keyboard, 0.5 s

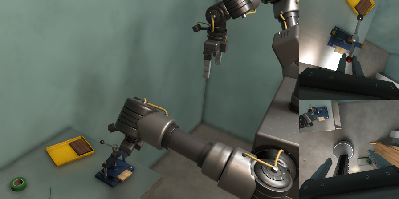R 252 668 1294, 0 100 0, 47 0 89, 110. L -56 1006 1205, -19 92 35, 43 -25 87, 18. Camera 1907, 2 53 85, 100 -3 0

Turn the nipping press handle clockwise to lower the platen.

L> a8 s11 k4 e12 j5 x3
